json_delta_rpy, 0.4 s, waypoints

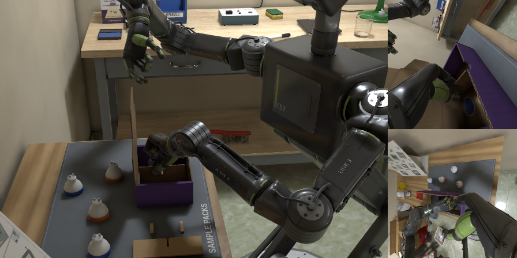R 393 -241 294, -16 92 -35, 62 -18 -76, 63, tips 15 8 124, 24 85 125, 7 86 125, -10 40 66, -22 39 60. L 455 -127 61, 40 -31 -86, 39 91 -14, 0, tips 15 -38 125, 25 -52 126, 6 -54 126, -10 -42 57, -22 -41 52. Base. Camera 903 769 754, -46 -73 -50, -84 54 0

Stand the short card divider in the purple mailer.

{"right": {"grip": 0.66, "thumb": {"thumb_x": -0.4, "thumb_y": -0.1, "thumb_z": -0.1}, "index": {"index_x": -0.1, "index_y": -0.2, "index_z": 0.0}, "middle": {"middle_x": -0.1, "middle_y": -0.2, "middle_z": 0.1}, "ring": {"ring_x": -0.1, "ring_y": 0.5, "ring_z": -0.8}, "little": {"little_x": 0.2, "little_y": 0.0, "little_z": 0.1}}, "left": {"position": {"x": 0.5, "y": 0.4, "z": -0.3}, "grip": 0.08, "thumb": {"thumb_x": 0.0, "thumb_y": 3.0, "thumb_z": 0.0}, "index": {"index_x": 0.0, "index_y": -7.0, "index_z": 0.2}, "middle": {"middle_x": 0.0, "middle_y": -2.6, "middle_z": -0.1}, "ring": {"ring_x": 0.0, "ring_y": 0.3, "ring_z": 0.4}, "little": {"little_x": 0.1, "little_y": 0.0, "little_z": 0.9}}, "base": {"forward": 0.0, "left": -0.1, "turn_left": 0.0}}
